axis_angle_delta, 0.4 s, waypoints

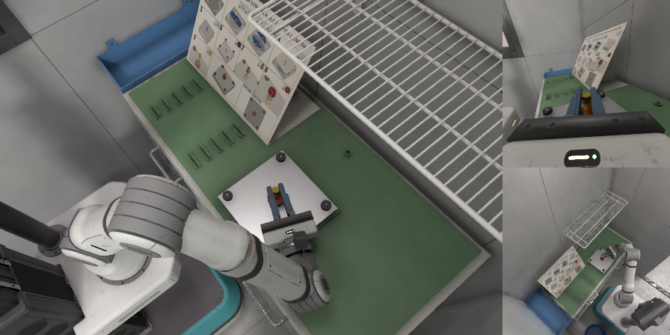R 445 -175 121, 38 93 0, 93 -38 1, 15. Base. Camera 262 -434 868, 21 41 -89, 80 -60 -9

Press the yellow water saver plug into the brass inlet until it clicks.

position: -0.1 -0.1 -0.6; rotation: -0.72 0.68 -0.14 0.1; gripper: 0.0
base: 0.0 0.0 0.0
